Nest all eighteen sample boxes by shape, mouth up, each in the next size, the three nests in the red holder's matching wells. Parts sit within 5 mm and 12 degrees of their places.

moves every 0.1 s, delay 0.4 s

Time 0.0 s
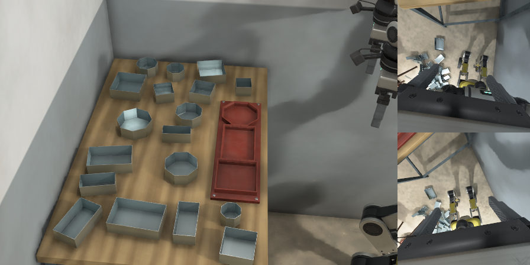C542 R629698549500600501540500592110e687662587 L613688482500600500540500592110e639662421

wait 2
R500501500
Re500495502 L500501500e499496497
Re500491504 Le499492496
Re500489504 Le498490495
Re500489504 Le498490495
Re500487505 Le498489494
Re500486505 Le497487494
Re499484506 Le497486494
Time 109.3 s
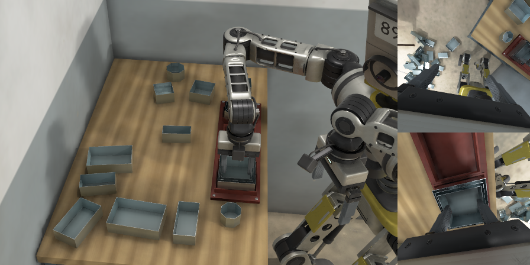C542 R531751489500600500600500490052e532693561 L570688413500600500474500597110e629635371

R500487500
R500476501500500500490
R498478508
R496487518500501500500
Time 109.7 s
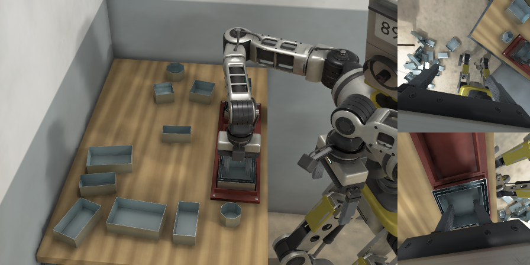C542 R531751489500600500600500490045e532693561 L570688413500600500474500597110e629635371

R492494533500502500500
R489498547500503500500
R487500556500503500500
R486500559500503500500
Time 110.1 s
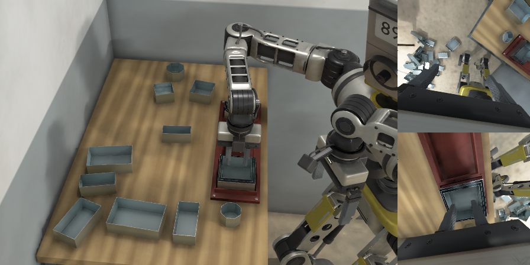C542 R530743493500600500599500490035e534690565 L570688413500600500474500597110e629635371

R485500560500503500500
R485500560501503500500
R486500560501504500500
R486500560500504500500
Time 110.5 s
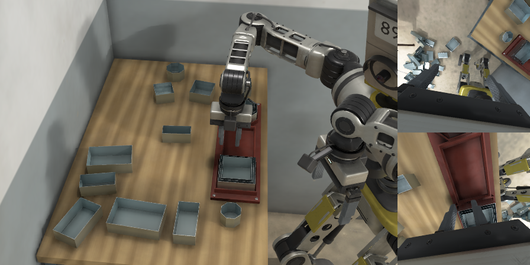C542 R524742515500600500599500485035e549690584 L570688413500600500474500597110e629635371

R485500560500503500500
R485500560501503500500
R485500560501503500500
R486500560501503500500
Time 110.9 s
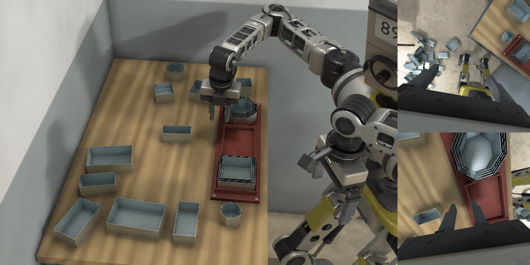C542 R518742541500600500598500480035e567691595 L570688413500600500474500597110e629635371

R486501558501503500500
R487503553501503500500
R490504539500502501500
R494503524500501501500
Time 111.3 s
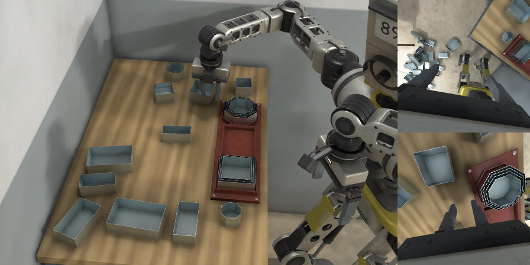C542 R512742567500600500597499476035e576690599 L570688413500600500474500597110e629635371

R497502511
hold
R500500500
hold
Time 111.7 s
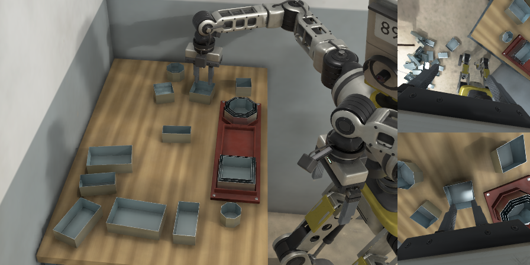C542 R508743585500600499596500473035e578690600 L570688413500600500474500597110e629635371

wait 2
R500508499
R500516499500501500500
R500522500
R500523500
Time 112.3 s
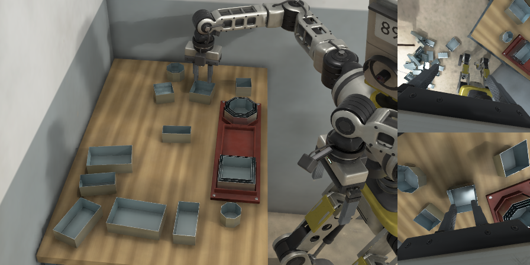C542 R507744586500600500596500473035e578690600 L570688413500600500474500597110e629635371

R500518500
R500512500500500500526
R500506500
hold
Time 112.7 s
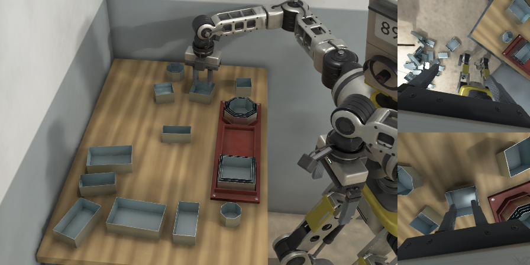C542 R507751585500600500596500472035e578691600 L570688413500600500474500597110e629635371

hold
hold
hold
hold
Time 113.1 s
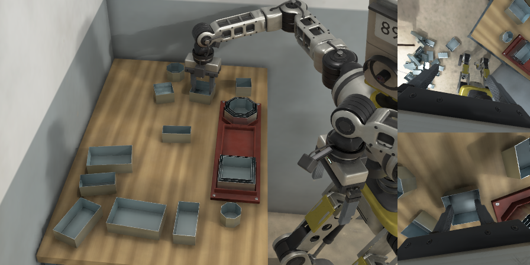C542 R507755585500600500596500472050e578691600 L570688413500600500474500597110e629635371

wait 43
R500500500
R500493500
R500484499
R500473497
R501467493
R504468481500499500500
R508474465500498500500
R512485450500497500500
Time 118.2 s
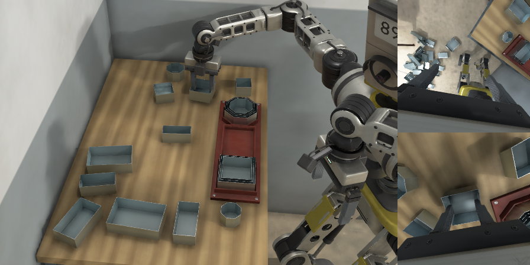C542 R507750585500600500596500472050e578690600 L570688413500600500474500597110e629635371

R514495440500496500500
R515500435500496499500
R515500435500497499500
R516501435500497499500
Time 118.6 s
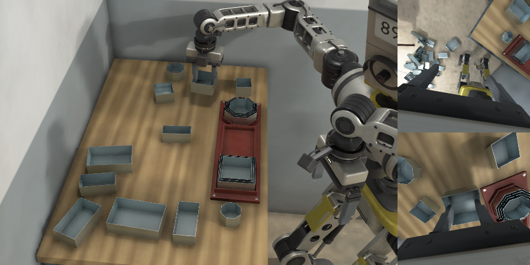C542 R510738574500600500596500474050e577690599 L570688413500600500474500597110e629635371

R516501435499496500500e464501483
R515500435499496500500e460499478
R515500435499497500500e457500470
R515500435500497500500e454501463
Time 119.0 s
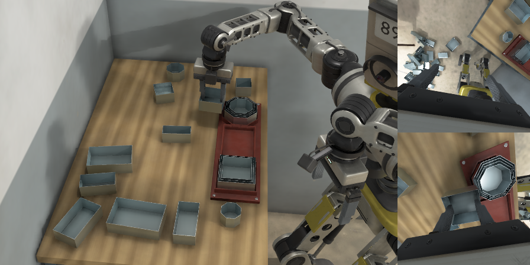C542 R516737547500600501598500479050e566691595 L570688413500600500474500597110e629635371

R515500436500497499500
R515500438499496499500
R514500443499497500500
R510500458499498500500
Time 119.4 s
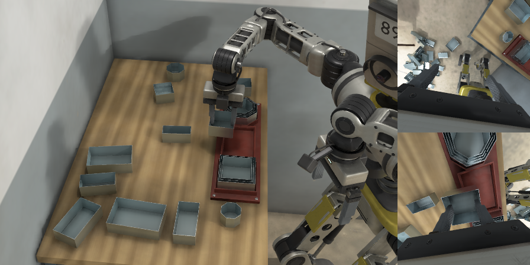C542 R523738519500600501599500484050e548691583 L570688413500600500474500597110e629635371

R506500474
R502500488499499500500
hold
hold
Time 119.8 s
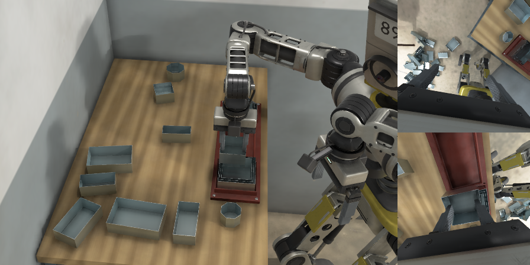C542 R530738494500600501599500489050e533692563 L570688413500600500474500597110e629635371

hold
hold
hold
hold
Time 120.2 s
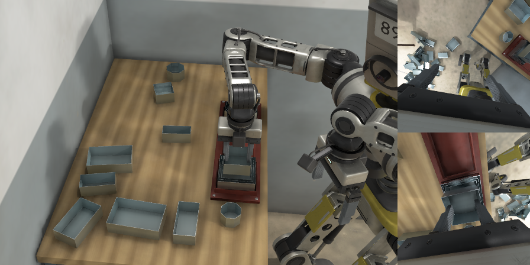C542 R531738489500600500599500490050e532692561 L570688413500600500474500597110e629635371

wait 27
R501504500
R502509501
R502517501
R501522501
R500522500
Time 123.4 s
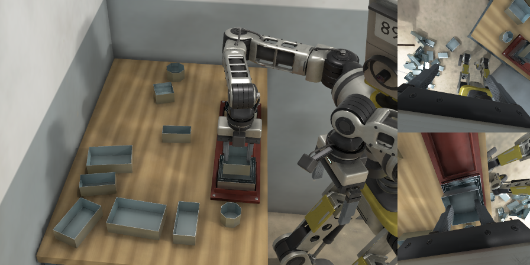C542 R531738489500600500599500490050e532693561 L570688413500600500474500597110e629635371

R500518500
R500511500
R500506500500501501490
R500502500500501501490
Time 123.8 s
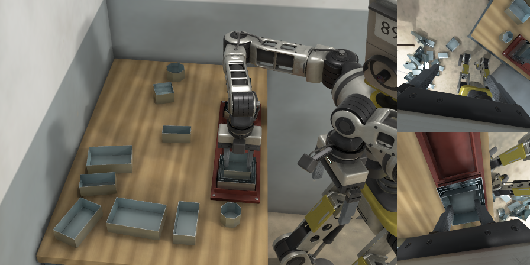C542 R531747489500600500599500490050e533697561 L570688413500600500474500597110e629635371

R500500500500500500490
R500500500500500500495
R500498500500500500500
R501487500e499490500
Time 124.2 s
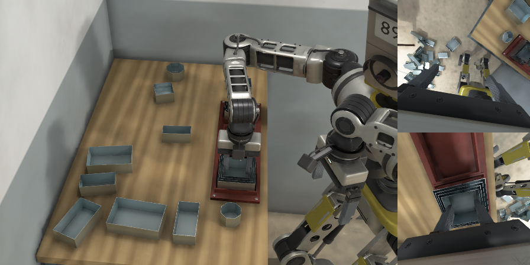C542 R531750489499600500599501489040e533698562 L570688413500600500474500597110e629635371

R499476501500500500490
R495480508500499500500
R490490517500498500500
R481496533500497500500
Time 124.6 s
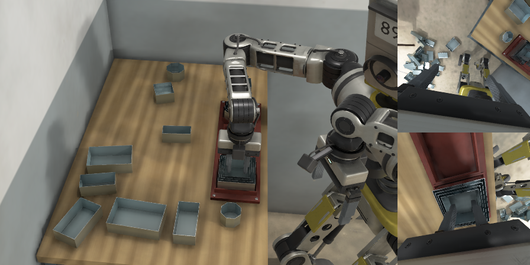C542 R531748489500600500599500489035e533697562 L570688413500600500474500597110e629635371

R473499547500496500500
R468500555500495500500
R466500558500494500500
R465500559501494500500
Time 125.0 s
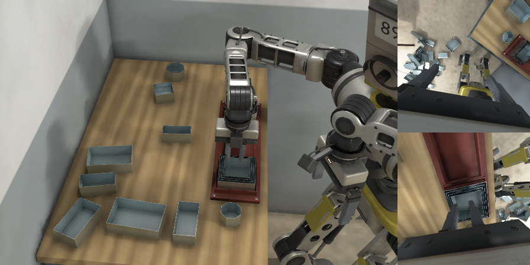C542 R526742497499600500600501492025e536693568 L570688413500600500474500597110e629635371

R465500560501494500500
R465500560501494500500
R465500560500494500500
R465500559500494501500
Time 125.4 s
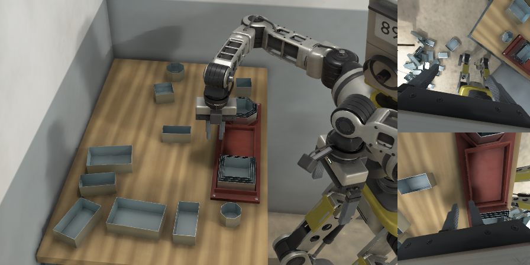C542 R512742521500600500600500500025e549693583 L570688413500600500474500597110e629635371

R465500559501494501500
R464500560501494501500e497497499
R464500559501494500500e490496493
R466502556501494501500
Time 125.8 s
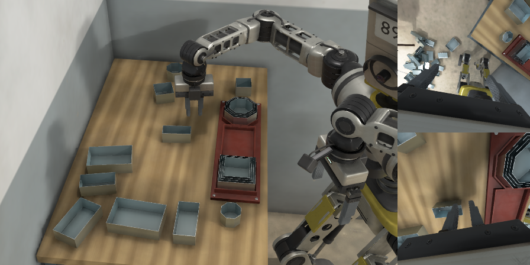C542 R497742547500600499600500509025e556693589 L570688413500600500474500597110e629635371

R469505551501494501500
R477506538501496501500
R485506523501497500500
R492503510
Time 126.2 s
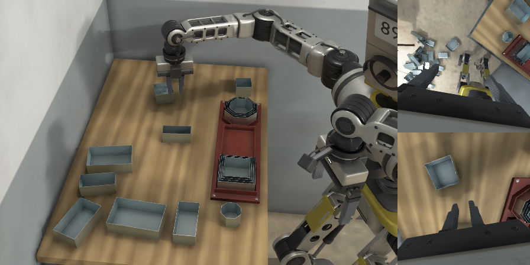C542 R482742572500600500599500517025e553692587 L570688413500600500474500597110e629635371

hold
R499500500
R499500500500500501500
hold
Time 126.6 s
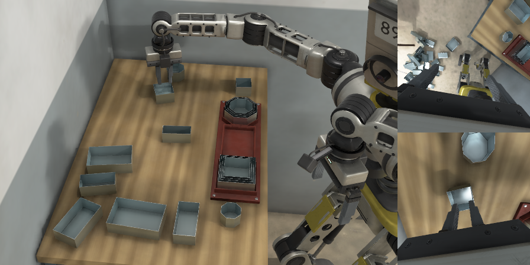C542 R475744584501600500598499521025e547692582 L570688413500600500474500597110e629635371

R500501499
R499508498
R498515498
R498520499
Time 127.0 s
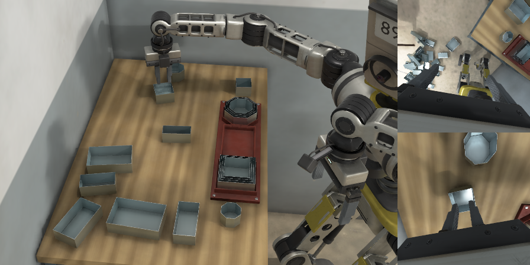C542 R475744584500600500598500522025e547692582 L570688413500600500474500597110e629635371

R499521500
R500517500
R500511500500500500526
R500505500
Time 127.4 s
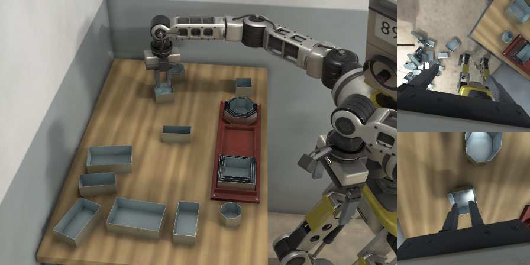C542 R474750584500600500598500522025e547694581 L570688413500600500474500597110e629635371

hold
hold
hold
hold
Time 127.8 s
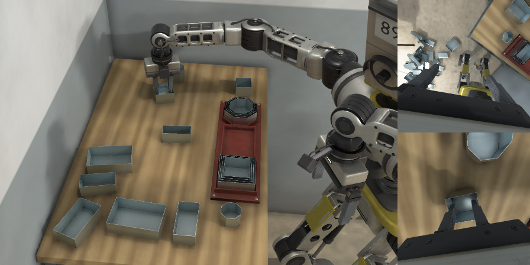C542 R474755584500600500598500522039e547696581 L570688413500600500474500597110e629635371

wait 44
R500500500
R500493500
R501484499
R503473495
R507467489499501500500
R514468476499503500500
R522473463500504500500
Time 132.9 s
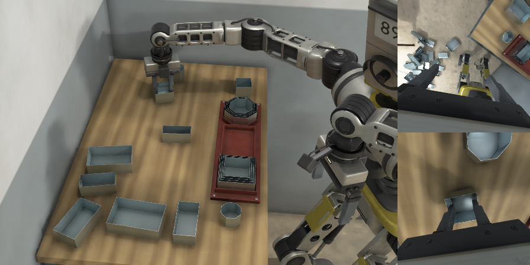C542 R474752584500600500598500522040e547695581 L570688413500600500474500597110e629635371

R527484453500504500500
R531495448500505499500
R532500445500505499500
R532500445499505499500e503498503
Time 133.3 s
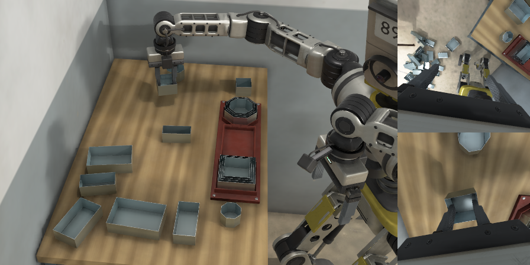C542 R480739574499600500598501518040e552692586 L570688413500600500474500597110e629635371

R532501445499505499500e499497501
R532501445499506500500
R532501445499506499500
R532500445499505499500
